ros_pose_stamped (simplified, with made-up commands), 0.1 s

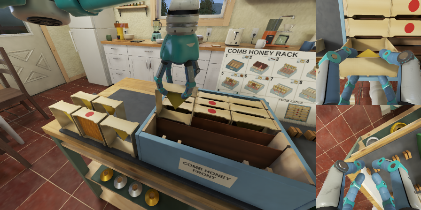R 316 -424 213, 2 -2 -100, 92 38 1, 22, tips 0 -18 123, 18 0 123, 0 18 123, -18 0 123. L 428 134 221, 10 1 -99, 78 -62 7, 55, tips 0 34 123, 34 0 123, 0 -34 123, -35 0 123. Base. Head 28 34. Camera 154 42 359, 73 39 -56, 48 -88 0
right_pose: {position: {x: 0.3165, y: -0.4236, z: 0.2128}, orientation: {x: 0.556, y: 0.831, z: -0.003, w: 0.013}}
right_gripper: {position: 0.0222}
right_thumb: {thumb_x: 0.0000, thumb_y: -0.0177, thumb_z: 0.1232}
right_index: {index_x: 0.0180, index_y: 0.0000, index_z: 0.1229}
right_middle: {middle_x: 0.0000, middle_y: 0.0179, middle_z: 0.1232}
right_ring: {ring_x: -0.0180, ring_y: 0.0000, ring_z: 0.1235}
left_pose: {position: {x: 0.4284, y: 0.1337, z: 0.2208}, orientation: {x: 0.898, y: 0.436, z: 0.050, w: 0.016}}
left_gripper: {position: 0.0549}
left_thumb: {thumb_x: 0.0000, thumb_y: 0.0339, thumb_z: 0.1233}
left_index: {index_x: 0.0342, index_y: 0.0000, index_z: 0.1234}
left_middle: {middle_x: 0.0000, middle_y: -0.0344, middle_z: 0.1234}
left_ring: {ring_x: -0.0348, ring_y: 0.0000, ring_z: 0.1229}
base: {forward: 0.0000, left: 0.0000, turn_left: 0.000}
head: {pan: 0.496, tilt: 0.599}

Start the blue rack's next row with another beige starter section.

right_pose: {position: {x: 0.3165, y: -0.4237, z: 0.2128}, orientation: {x: 0.556, y: 0.831, z: -0.004, w: 0.013}}
right_gripper: {position: 0.0221}
right_thumb: {thumb_x: 0.0000, thumb_y: -0.0185, thumb_z: 0.1228}
right_index: {index_x: 0.0186, index_y: 0.0000, index_z: 0.1228}
right_middle: {middle_x: 0.0000, middle_y: 0.0178, middle_z: 0.1233}
left_pose: {position: {x: 0.4276, y: 0.1340, z: 0.2185}, orientation: {x: 0.899, y: 0.436, z: 0.041, w: 0.012}}
left_gripper: {position: 0.0401}
left_thumb: {thumb_x: 0.0000, thumb_y: 0.0315, thumb_z: 0.1227}
left_index: {index_x: 0.0313, index_y: 0.0000, index_z: 0.1233}
left_middle: {middle_x: 0.0000, middle_y: -0.0312, middle_z: 0.1233}
left_ring: {ring_x: -0.0313, ring_y: 0.0000, ring_z: 0.1231}
base: {forward: 0.0002, left: 0.0000, turn_left: 0.000}
